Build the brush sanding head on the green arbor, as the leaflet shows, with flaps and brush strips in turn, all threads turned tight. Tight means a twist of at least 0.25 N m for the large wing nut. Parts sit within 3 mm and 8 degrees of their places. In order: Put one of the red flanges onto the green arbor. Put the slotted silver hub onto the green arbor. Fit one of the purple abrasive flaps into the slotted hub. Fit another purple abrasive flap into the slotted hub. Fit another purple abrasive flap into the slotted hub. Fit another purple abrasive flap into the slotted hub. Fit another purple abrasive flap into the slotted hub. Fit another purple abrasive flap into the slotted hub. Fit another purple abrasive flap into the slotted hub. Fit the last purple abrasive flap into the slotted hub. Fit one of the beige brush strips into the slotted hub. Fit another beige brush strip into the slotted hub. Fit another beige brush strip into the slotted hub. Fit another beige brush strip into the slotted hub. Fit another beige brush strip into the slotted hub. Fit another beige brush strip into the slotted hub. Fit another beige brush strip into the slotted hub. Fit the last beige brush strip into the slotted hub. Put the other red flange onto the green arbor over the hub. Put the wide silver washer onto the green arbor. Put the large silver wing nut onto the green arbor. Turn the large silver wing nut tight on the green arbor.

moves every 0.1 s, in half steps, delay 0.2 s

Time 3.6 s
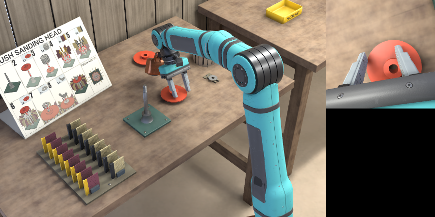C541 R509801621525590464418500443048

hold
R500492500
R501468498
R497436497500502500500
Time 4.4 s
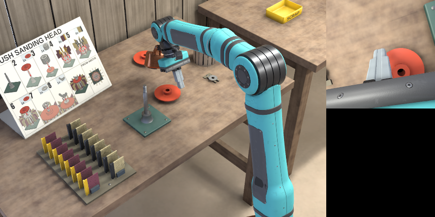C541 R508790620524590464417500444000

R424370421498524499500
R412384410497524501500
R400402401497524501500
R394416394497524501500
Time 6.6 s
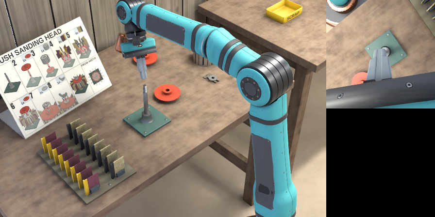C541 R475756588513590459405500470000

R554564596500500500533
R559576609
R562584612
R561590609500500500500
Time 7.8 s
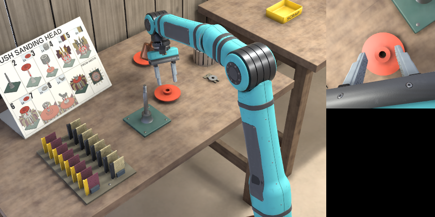C541 R495792625513590457404499471052

hold
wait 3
R497496497
hold
hold
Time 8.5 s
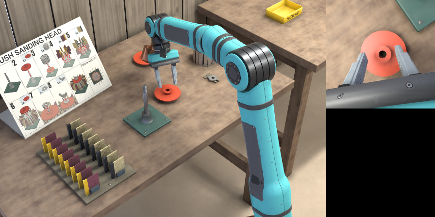C541 R495794625513590458404500470052

hold
hold
R502520496
R502540496
R502548496
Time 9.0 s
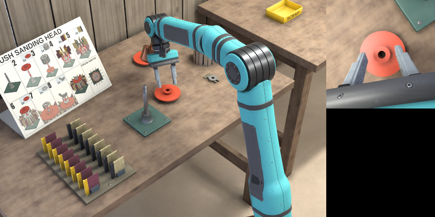C541 R495794625513590458404500470052

R501536498
R503516499
R503504499502500501460
R501500498500500500460
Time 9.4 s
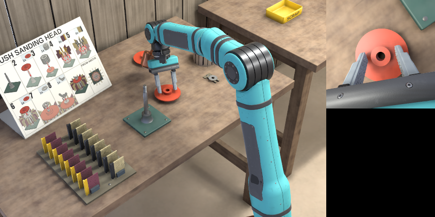C541 R495801625513590458404500470052

R501498498500500500463
hold
R501494498
R501468498
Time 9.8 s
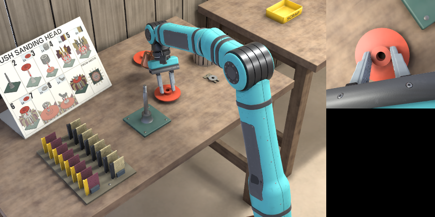C541 R495802625513590458404500470035

R499436497
R496392490
R490360481
R481346462
R471346445
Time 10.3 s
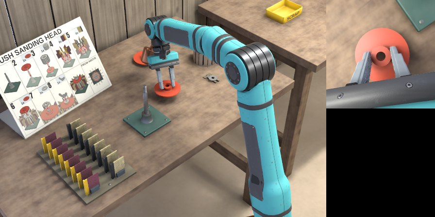C541 R495794625513590458404500470035

R458360422
R449376403
R439400384
R433424373
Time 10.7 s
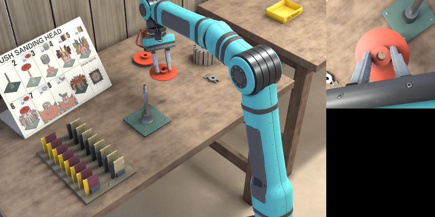C541 R491769617513590458404500470035

R434452376
R443476392
R461500426
R479516457
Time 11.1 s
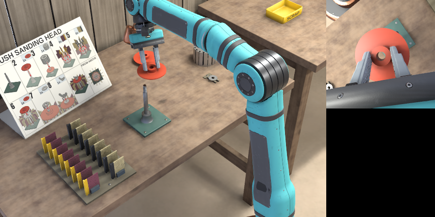C541 R480755598513590459405500470035

R492516484
R498510495
hold
hold
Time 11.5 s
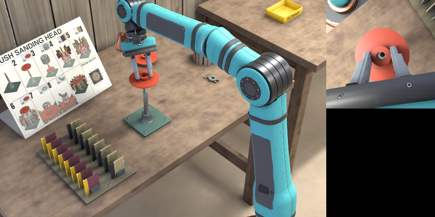C541 R475756588513590458405500470035

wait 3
R503498499
hold
hold
R504514500
R504530500
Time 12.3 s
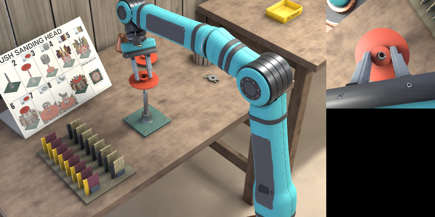C541 R475757588513590458404500470035

R504548500
R502552501
R503556499
R503556499
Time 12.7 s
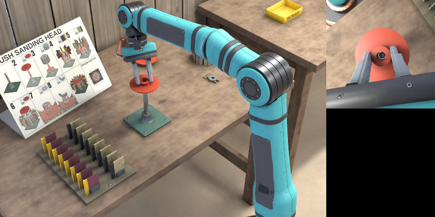C541 R475761588513590458404500470035

R503572499
R501588498
R501600498
R501596498
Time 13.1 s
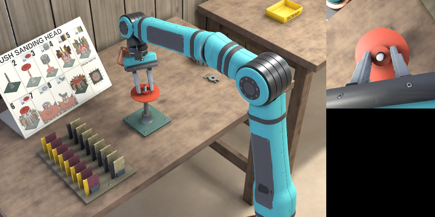C541 R475771588513590458405500470035

R503574499
R503552499
R503528499
R501514498
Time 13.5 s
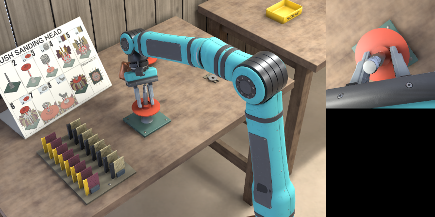C541 R475789588513590458404500470035

hold
R501502498500500500515
hold
hold
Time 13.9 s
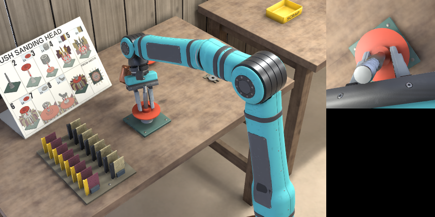C541 R475792588513590458404500470035

hold
R502496501
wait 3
R497470512
R494436526
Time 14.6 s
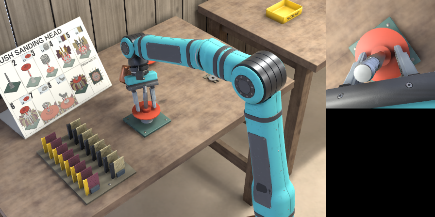C541 R475792588513590458404500470050

R487392542
R487364549
R489350547
R496352548502500501500
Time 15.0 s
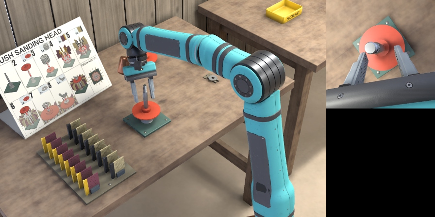C541 R474781593513590458404500470050

R518376566506500502500
R545404592511500505500
R574440619516500504500
R594468636517500505540
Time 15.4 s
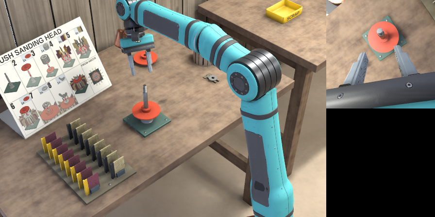C541 R473758602512591460404499470050

R604492642519500506540
R610510644521500506540
R612522643522500505537
R613528641522500505500
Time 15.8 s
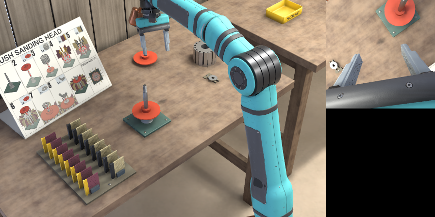C541 R488753624509595469404499471084

R611536641522498505500
R610544638522498505500
R611550636522498505500
R610554633522500505500
